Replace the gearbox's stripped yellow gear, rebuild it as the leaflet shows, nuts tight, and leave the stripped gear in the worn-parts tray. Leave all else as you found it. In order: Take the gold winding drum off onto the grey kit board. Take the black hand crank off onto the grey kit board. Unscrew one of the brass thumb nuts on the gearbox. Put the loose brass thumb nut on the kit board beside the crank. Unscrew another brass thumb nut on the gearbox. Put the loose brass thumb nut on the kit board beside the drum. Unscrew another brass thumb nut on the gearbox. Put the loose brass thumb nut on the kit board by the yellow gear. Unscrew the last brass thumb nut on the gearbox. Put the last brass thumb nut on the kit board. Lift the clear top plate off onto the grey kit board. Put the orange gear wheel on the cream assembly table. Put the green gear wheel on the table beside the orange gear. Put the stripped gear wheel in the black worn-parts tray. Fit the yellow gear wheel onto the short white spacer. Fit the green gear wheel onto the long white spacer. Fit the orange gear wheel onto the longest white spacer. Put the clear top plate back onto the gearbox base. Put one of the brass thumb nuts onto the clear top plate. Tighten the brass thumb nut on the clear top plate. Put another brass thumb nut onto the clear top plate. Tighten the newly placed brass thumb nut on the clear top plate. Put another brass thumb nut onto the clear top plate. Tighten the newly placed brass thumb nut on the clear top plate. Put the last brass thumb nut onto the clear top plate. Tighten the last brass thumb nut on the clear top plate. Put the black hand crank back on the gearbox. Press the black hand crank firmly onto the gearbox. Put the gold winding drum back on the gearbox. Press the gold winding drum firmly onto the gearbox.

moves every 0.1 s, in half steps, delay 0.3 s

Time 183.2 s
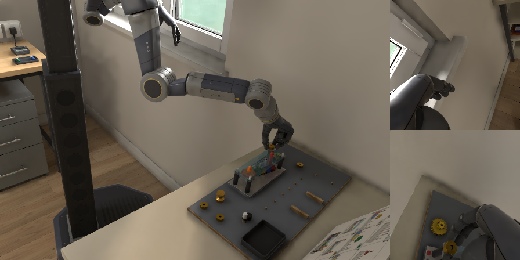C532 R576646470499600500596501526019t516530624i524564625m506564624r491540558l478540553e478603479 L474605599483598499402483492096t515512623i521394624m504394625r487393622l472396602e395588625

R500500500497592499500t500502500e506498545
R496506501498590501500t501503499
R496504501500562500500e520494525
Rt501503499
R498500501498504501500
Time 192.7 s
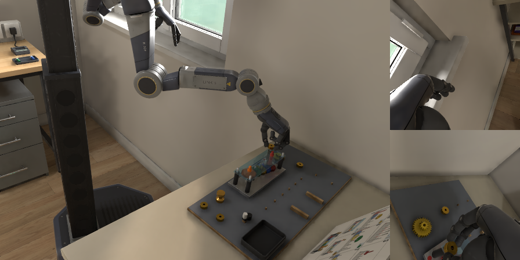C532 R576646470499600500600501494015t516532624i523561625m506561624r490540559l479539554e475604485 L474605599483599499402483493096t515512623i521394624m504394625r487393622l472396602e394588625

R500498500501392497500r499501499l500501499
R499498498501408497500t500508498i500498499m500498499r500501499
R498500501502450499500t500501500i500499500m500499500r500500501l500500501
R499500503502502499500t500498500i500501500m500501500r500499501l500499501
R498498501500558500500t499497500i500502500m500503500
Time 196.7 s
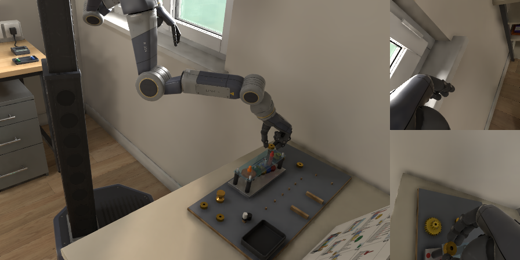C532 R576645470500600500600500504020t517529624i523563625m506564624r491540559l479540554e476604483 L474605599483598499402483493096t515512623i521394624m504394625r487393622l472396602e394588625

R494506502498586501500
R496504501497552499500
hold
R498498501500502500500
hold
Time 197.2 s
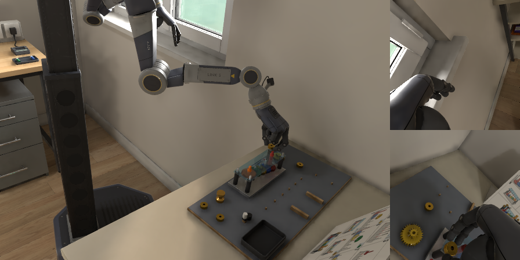C532 R576646470501600500575499433020t517529624i523563625m506564624r491540559l479540554e477603493 L474606599483598498402483493096t515512623i521394624m504394625r487393622l472396602e394588625

Rt498503501i500499501m500497501r499500507l500499506
Rt498504499i500499500m500499500r499500506
R498500501501498502500t499509498i500496499m500497499r500501502l500500502
Rr500500497l501501497
R499498498500490500500t500508498i499495499m500495499r500500497l501501497
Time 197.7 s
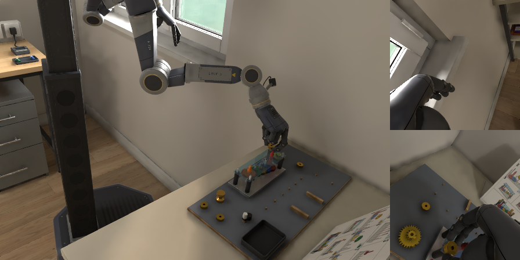C532 R576646470501600500574499433018t516530624i523563626m506563625r490540564l479539558e477603493 L474605599483598499402483493096t515512623i521394624m504394625r487393622l472396602e394588625

R501496496500456500500i499496499r500500497l501501498
R501494496500422500500t500508498r500500497l500500498e481506464
R501494496499408498500t500511497i500496499m500496498l500500498e487504454
R501494497501408497500t500513497m500495498r500501497l500500498e502500454
R502496499501406497500t500514496i499495499l500501498e520494450
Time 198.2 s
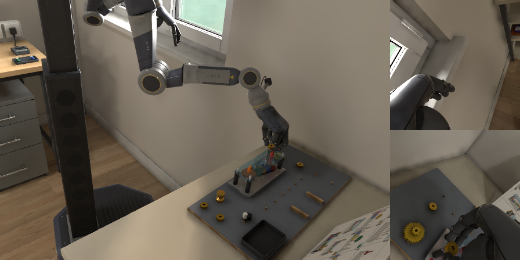C532 R576646470499600500592501460015t516531624i523561625m506562625r490540561l479540555e475604489 L474605599483598498402483493096t515512623i521394624m504394625r487393622l472396602e394588625

R501496497502402499500r500501498l500501498
R499496498502398499500t499510497i499497499m500497499r500501498e557478447
R499498498502392499500t498508498i500497499m500498499l500501499
R499498498502408499500t499505498i500498499m500499499
R498500501502452499500t500501500i500499500m500499500r500500501l500500501
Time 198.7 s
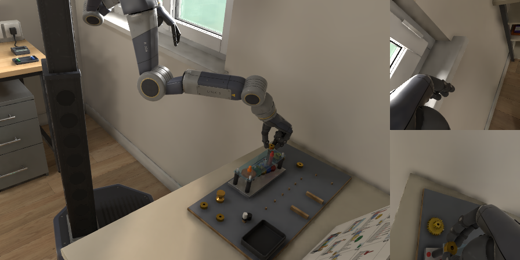C532 R576646470499600500587501549014t517532624i523561625m506561625r490541557l478541552e482602476 L474605599483598498402483493096t515512623i521394624m504394625r487393622l472396602e394588625

R498500501502504499500t500499500i500501500m500501500r500499501l500499501
R498498501500558500500t500498500i500503500m500503500
R498496501500594500500t500497500i499504500m500504500
R499494503500604500500
R499496503500604500500t500499500i500502500r500500501l501500501e450520556
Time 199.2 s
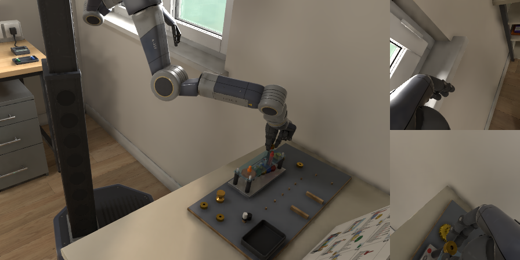C532 R576646470500600500575500566018t517529625i524563625m506562625r490541558l478541552e486600473 L474605599483598499402483493096t515512623i521394624m504394625r487393622l472396602e394588625

R502496499499600498500t499500500r500500503l500500503e468512559
R501498497497596499500t498500500m500501500e486504550
R499500498498596501500l500499503e502498546
R496504501500596500500r500500502e516494545
R494504502499570498500l500500502
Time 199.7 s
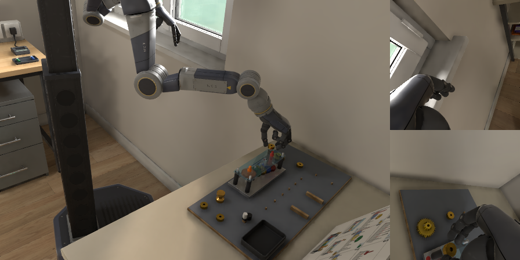C532 R576645470500600500597500477024t517527625i523566625m506566625r490541560l478541555e475604487 L474605599483598499402483493096t515512623i521394624m504394625r487393622l472396602e395588625

R496500501497532499500r500500502l500500502
Rr500500502
hold
Rt499501500r500500503l501499502
Rt499504500i500496500m500496501
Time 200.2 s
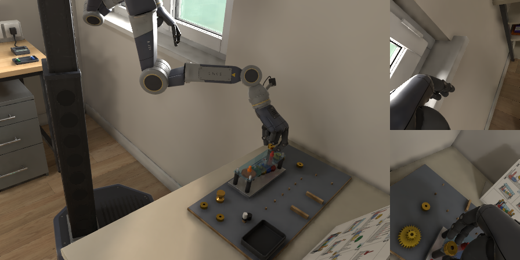C532 R576646470501600500574499433024t516527625i524566625m506566625r490541563l478540558e477603493 L474605599483598498402483493096t515512623i521394624m504394625r487393622l472396602e394588625

R498502501
R498502501501498502500t500501500i500499500m500501500
Rt501506499i500498500m500499499l500500499
R499496496500474500500t501511497i499496499m500496498r500500497l500500498
R501494496500436500500t502515495i499493498m500492497l501500497e478506470
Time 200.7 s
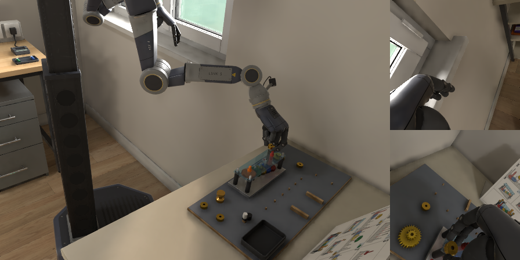C532 R576646470500600500574500433018t515530625i524563625m506564626r490541566l479539560e478603494 L474605599483598499402483493096t515512623i521394624m504394625r487393622l472396602e394588625

R501492496502412499500m500494498e484506455
R503492497501406497500t500514495r500500497l501501497e496502455
R504492499501404497500t499514496i499494498e514496452
R502492499501400497500r499500497l500500498e531490446
R501492497501398497500r499500497l500500498e548482446
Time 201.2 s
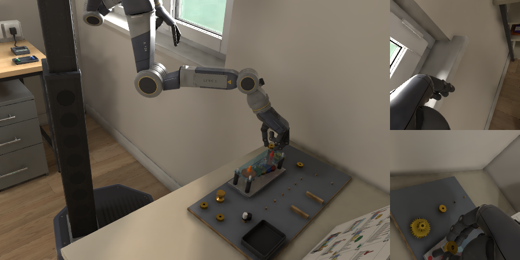C532 R576646470499600500599501486014t517532624i523562625m506562625r491540562l479539556e475604486 L474605599483598498402483492096t515512623i521394624m504394625r487393622l472396602e394588625

R499494498501394497500
R499496498501396497500t500512497i500496499r500501497l500501498
R499498498502432499500t500511497m500496499l500501498
R500498500502476499500t500510497i500497499
Rt499508498m500497499r500501499l500501499
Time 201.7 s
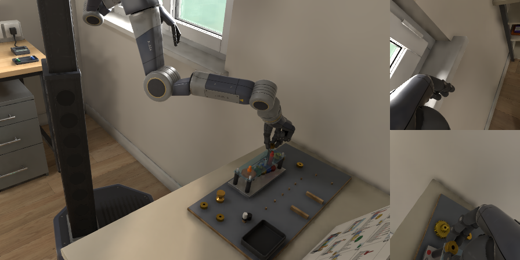C532 R576645470500600499568501574014t515533624i523561625m507562625r490541558l479540553e488599472 L474605599483598498402483493096t515512623i521394624m504394625r487393622l472396602e394588625

Rt499506499i499499500m499498499r500502499
R498500501t499504499r500501501l500500501
Rt500503499m500499499r500500502
R498498501t500504498r500499503l501499503
R500486500t501510497i500496499m500497499
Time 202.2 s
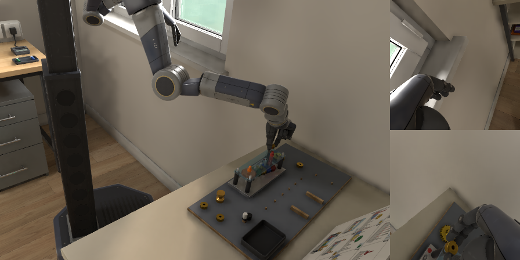C532 R576645470500600500559500580015t515532625i524562625m506563625r490542556l478541552e491597470 L474605599483598499402483493096t515512623i521394624m504394625r487393622l472396602e394588625

R501474502500502500500t501516495i499494498m500494498l501500501
R515470518500518500500t501517494i499493497m499492497r500501498l500501498
R533474539500538500500t501516495i499492497
R553484557500552500500
R566494570500560500500m500491497r499501498l500501499
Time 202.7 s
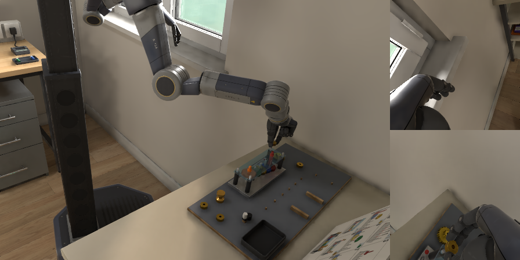C532 R578641471500600500564500577014t514534624i524562625m506563625r490542559l479541554e491597471 L474605599483598499402483492096t515512623i521394624m504394625r487393622l472396602e394588625

R572508574500564500500t502515495i498492498
R568526569499566498500
R546556549499562498500
R523582528499558498500
R508582510499548498500
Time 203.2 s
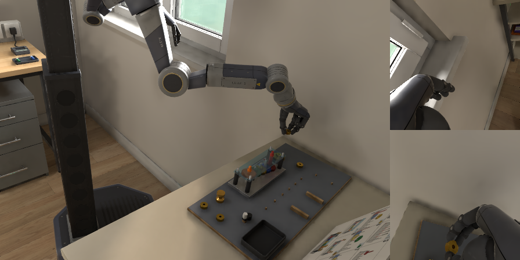C532 R595642489499600500595501530013t515534624i524562625m506563625r489543556l478542551e495597480 L474605599483598499402483493096t515512623i521394624m504394625r487393622l472396602e394588625

R501568502499536498500
R497544499499520498500
R497524497499508498500
R497510497
R497502499
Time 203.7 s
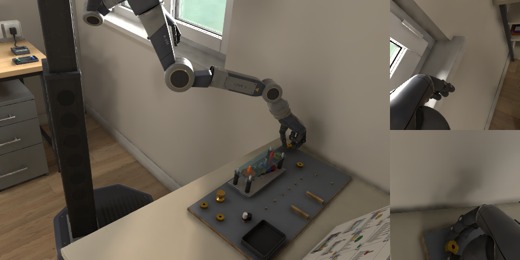C532 R599661493500600501600500492013t515534624i524562625m506563625r489543556l478542551e496597486 L474605599483598499402483493096t515512623i521394624m504394625r487393622l472396602e394588625

hold
hold
Rt501508498i499495499m500495498
Rt500501500i500499500m500499500
Rt500499500i500501500m500501500
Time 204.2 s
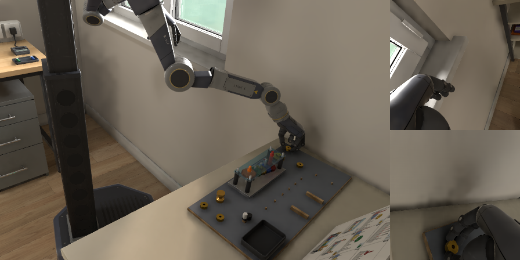C532 R599662493500600500600500490013t515534624i524562625m506563625r489543556l478542551e496597486 L474605599483598499402483493096t515512623i521394624m504394625r487393622l472396602e394588625

Rt500498500i500503500m500503500
Rt500497500i500504500m500504500
Ri500504500m500504500
Rt500497500m500502500
Rt500497500
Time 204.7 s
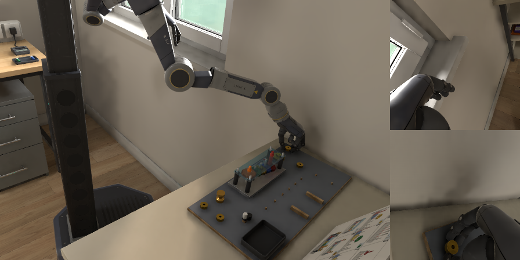C532 R599662493500600500600500491019t515531624i524565626m506565625r489543556l478542551e496597486 L474605599483598499402483493096t515512623i521394624m504394625r487393622l472396602e394588625

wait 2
R497492499t500491500i500508500m500506500r500499502l500499501
R497478499t500484500i500518499m500515500r500498506l501497503
R499458498500504500500t500478500i500521500m500521500r500499504l500499503
R497436497500512500500r501497504l501499505
R490426489500518500500r501498504l501499504
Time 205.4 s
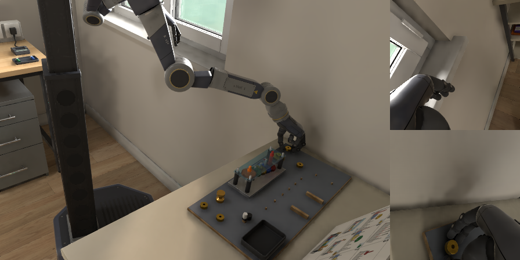C532 R599661493500600500600500491032t515524624i524571626m506571625r490542557l478542552e495597486 L474605599483598499402483493096t515512623i521394624m504394625r487393622l472396602e394588625

R474424471500522500500l501499504
R459434453500524500500r500500502
R446460434500528500500r500501501
R440484422501528502500r499501501l500500501
R436496419499528503500
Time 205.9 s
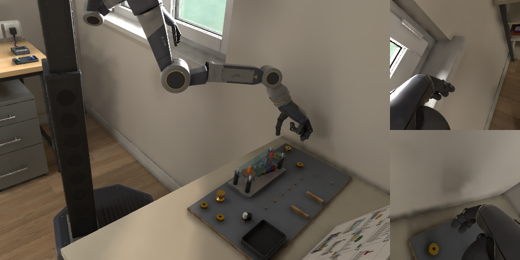C532 R595643489501600500597499476070t515504624i524590626m506589625r491539564l479539558e490600486 L474605599483598498402483493096t515512623i521394624m504394625r487393622l472396602e394588625

R436498419498530501500r500500501
R437500421500530500500r500500501
R438500423501528502500
R438500423501526502500
R446506434498524501500
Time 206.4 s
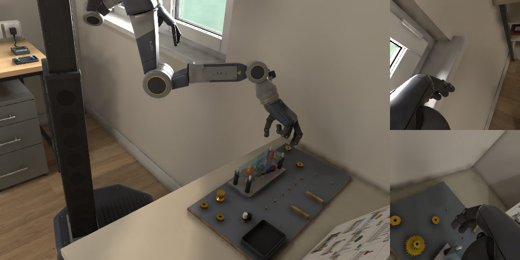C532 R578640467501600500587499450070t515504624i524590626m506589625r490540566l479539560e477604485 L474605599483598499402483493096t515512623i521394624m504394625r487393622l472396602e394588625

R462520454498522501500
R480526475500518500500
R491520488500510500500
R497510497
R498504501
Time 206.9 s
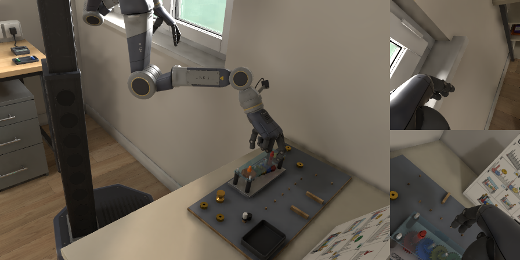C532 R565643451500600500573500431070t515504624i524590626m506589625r490540566l479539560e470605486 L474605599483598499402483493096t515512623i521394624m504394625r487393622l472396602e394588625

R498500501
hold
hold
R499510498
R499522498
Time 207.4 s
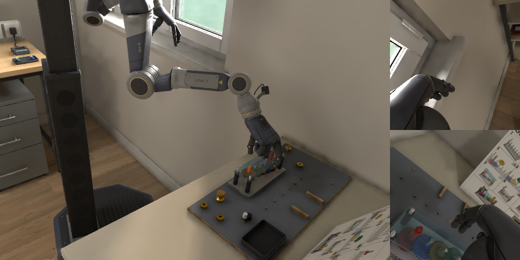C532 R564645450500600500571500429070t515504624i524590626m506589625r490540566l479539560e469605486 L474605599483598499402483493096t515512623i521394624m504394625r487393622l472396602e394588625

R497520499
R498512501
R500506500
hold
hold
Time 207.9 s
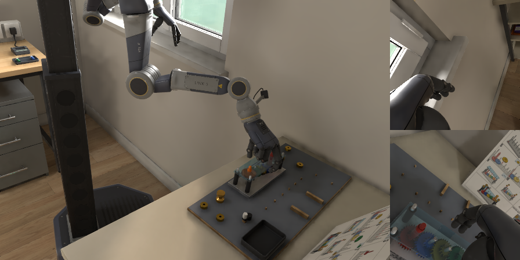C532 R564649450500600500571500429070t515504624i524590626m506589625r490540566l479539560e469605486 L474605599483598499402483493096t515512623i521394624m504394625r487393622l472396602e394588625

Rt500505500i500497500m500496500
Rt500506500i500496500m500495500
Ri500496500m500495500
Rt500505500i500496500m500495500
Rt500505500i500496500m500495500
Ri500496500m500495500
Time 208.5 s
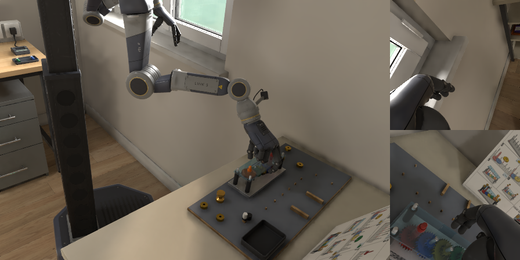C532 R565649450500600500571500429062t515509624i524587626m506586625r490540566l479539560e469605486 L474605599483598499402483493096t515512623i521394624m504394625r487393622l472396602e394588625

Rt500499500i500495500m501500500
Rt500501500i500500499m500499500
Rt501507500i500498500m500497499r500500499l500500499
Rt501514499i499497500m500494499r500500497l500500497
R497496499t501516499i499494500m500493499l501500497
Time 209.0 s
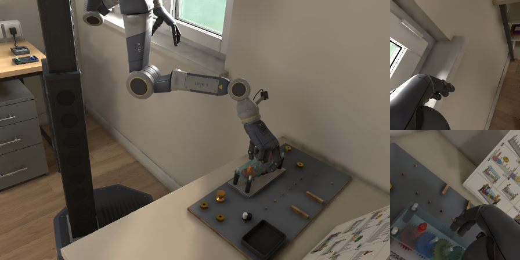C532 R565649450500600500571500429057t515510624i524582625m506582626r490540566l479539560e469605486 L474605599483598499402483493096t515512623i521394624m504394625r487393622l472396602e394588625

R497490499m500492499r500500497
R497480499t501515498i500492499m500491498r500500497l501501498
R498468501l501500498
R503458497t500515498r500500497l500500498
R522460479r500500497l500500498
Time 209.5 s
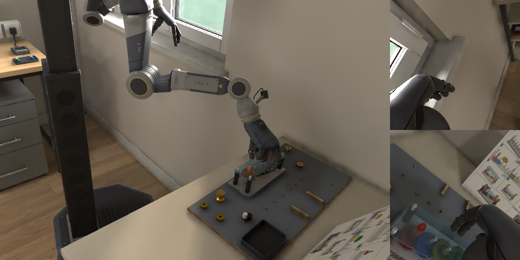C532 R564647450500600500571500429054t515513624i524582625m506582625r490540562l479539556e469605486 L474605599483598499402483493096t515512623i521394624m504394625r487393622l472396602e394588625

R542466459
R560480444r500501497l500501498e573482473
R570494436
R573498433
R572502435r500501499l500501499
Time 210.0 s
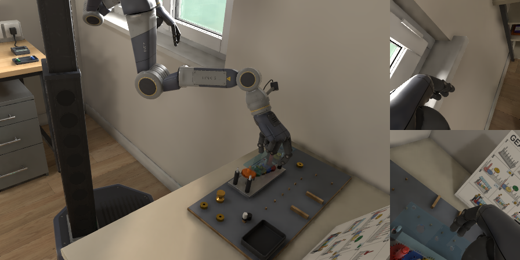C532 R573638442500600500571500429054t515512624i524581625m507581625r490540558l479540553e481603483 L474605599483598498402483493096t515512623i521394624m504394625r487393622l472396602e394588625

R567516439
R559538446
R536564465r499501499l500501499
R515580484
R501574497
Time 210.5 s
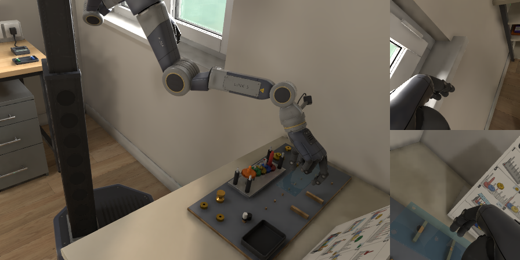C532 R593643425499600501571501429054t515512624i524581625m507581625r490541557l478541552e501592473 L474605599483598499402483493096t515512623i521394624m504394625r487393622l472396602e394588625

R497554503
R497534503
R498516501
R498506501
hold
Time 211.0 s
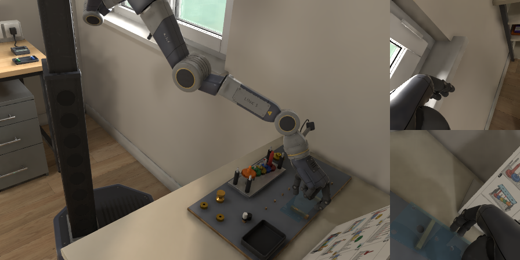C532 R595660423500600500571500429054t515512624i524581625m507581625r490542556l478542551e506588470 L474605599483598499402483493096t515512623i521394624m504394625r487393622l472396602e394588625

hold
Rt501508500i499497500m500496500
Rt500499500i500499500m500499500
Rt500498500i500501500m500501500
Rt500497500i500503500m500503500
Rt500497500i500504500m500504500
Rt500494500i500507500m500507500r500499502l500499501
Ri500505500m500505500r500499506l501498505
Rr500499505l500499503
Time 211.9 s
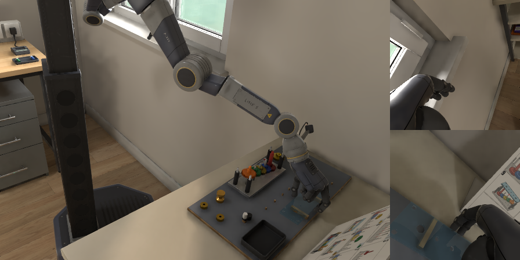C532 R595661423500600500571500429059t515509624i524584625m507584625r490542556l478542551e506588470 L474605599483598499402483493096t515512623i521394624m504394625r487393622l472396602e394588625

Rl501498505
Rr500500502l500500503
R497490499t501500500l500500502
R497476499r500500502l500500502
R496458501t500508500i500491500m500492500r500500504l501499503
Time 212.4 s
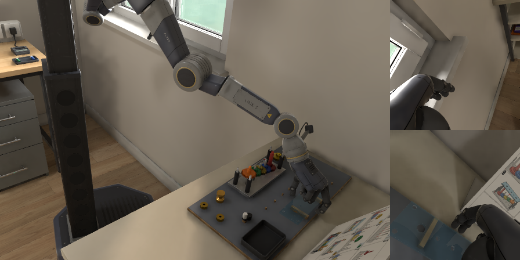C532 R595661423500600500571500429070t514504624i524589625m507589625r490541561l478540556e506588470 L474605599483598499402483493096t515512623i521394624m504394625r487393622l472396602e394588625

R494438502t500512500i500487500m500488500
R481426507t500512500i500488500m500488500
R461424516t500511500i500488500m500488500
R441440524t500510500i500488500m500488500
R422464531t500509500i500488500m500488500
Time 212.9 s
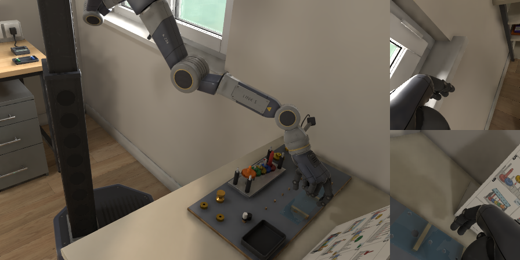C532 R594650423501600500571499429053t515512624i524579625m507580625r490541566l479539560e502592472 L474605599483598499402483493096t515512623i521394624m504394625r487393622l472396602e394588625

R409484536t500510500i500495500m500494500
R407496536t500509500i500496500m500495500
R408500534t500503499i499497499m500497499l500500499
R410502533t500502500i500498500m500498500
R422502531t500503499i500498499m500498499
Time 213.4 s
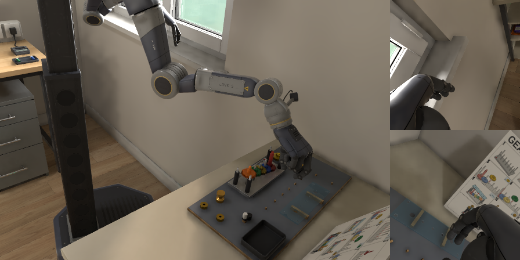C532 R575639431501600500571499429023t515527625i524565625m507565626r490541566l479539560e482602481 L474605599483598499402483493096t515512623i521394624m504394625r487393622l472396602e394588625

R439504525t501508498i500497499m500496499r500500498l501500498
R461506514t500501500i499500500m500499500r500499500l501500500
R481508505t500504499i499498500m500498499r500500499l500500499
R494508500t499498501i500502501m500501501r500500501l500500501
Rt499498501m500502501l500500501
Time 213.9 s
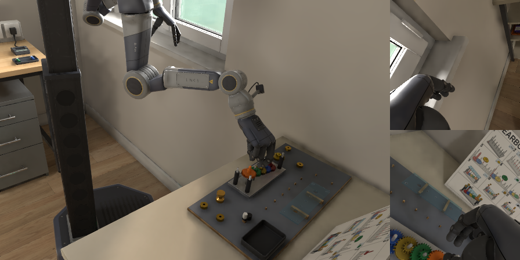C532 R555639439501600500571499429011t516534623i524561624m507560624r490541565l479539558e464605486 L474605599483598499402483493096t515512623i521394624m504394625r487393622l472396602e394588625

hold
R497500499
hold
R498512501
R498532501
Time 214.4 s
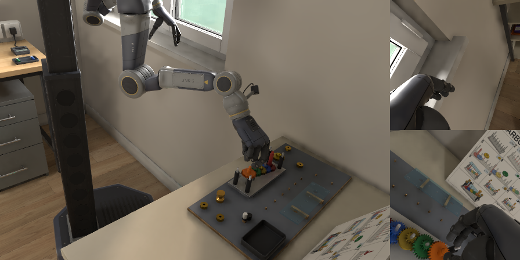C532 R554641440500600500571500429016t515532624i523562625m507562625r490540566l479539559e464605487 L474605599483598499402483493096t515512623i521394624m504394625r487393622l472396602e394588625

R498538501
R497528499
R497516499
hold
hold
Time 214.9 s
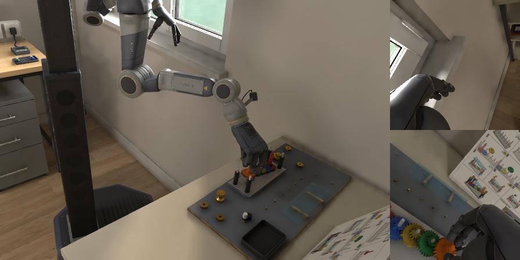C532 R554647440500600500571500429016t515531624i523562625m507562625r490540566l479539559e462605487 L474605599483598499402483493096t515512623i521394624m504394625r487393622l472396602e394588625

Rt500505500i500496500m500495500
Rt500506500
Ri500495500m500494500
Rt500505500i500495500m500494500
Rt500500499i500495500m500499500
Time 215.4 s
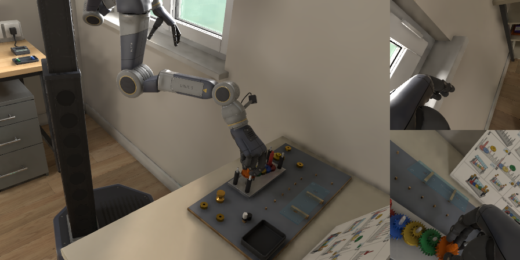C532 R554648440500600500571500429009t515535625i523560625m507559626r490540566l479539559e462605487 L474605599483598499402483493096t515512623i521394624m504394625r487393622l472396602e394588625

Rt500502499i500498500m500498499
Rt501507498i500498499m499496498
Rt501512497i499497498m499494497r500500497l500500498
Rt501510497l501500497
R497488499m500496498r500500497
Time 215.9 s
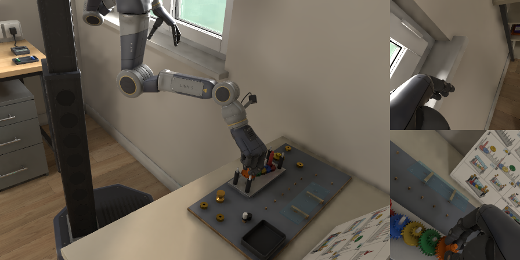C532 R554648440500600500571500429005t515536625i524556626m507556626r490540566l479539559e462605487 L474605599483598499402483493096t515512623i521394624m504394625r487393622l472396602e394588625

R497474499i499496499r500500497l501501497
R496458495500498500500
R491450486500496500500r500500497l500500498
R472462459500494500500i499495498r500501497l500500498
R452480432501492502500
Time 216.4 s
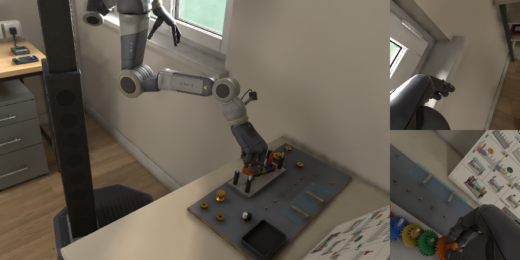C532 R553643439500600500571500430003t515538624i524557626m506555625r490540561l479540555e463605487 L474605599483598499402483493096t515512623i521394624m504394625r487393622l472396602e394588625

R443492419501490502500
R443496414500488500500r500501498l500501498
R443500414499488498500t500509497i499494498m500496498r500501498
R443500414499488498500t500511497m500495498r500501498
R441500415500488500500l500501499
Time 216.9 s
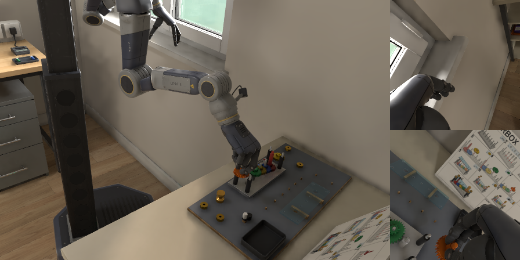C532 R541637422499600500577501436003t515538624i524557625m506555625r490541558l478540553e464605487 L474605599483598499402483493096t515512623i521394624m504394625r487393622l472396602e394588625

R441498415498486501500i498494498r500501499
R441500415498486501500
R442506417500488500500e529490445
R448528427500488500500
R457554441498488501500
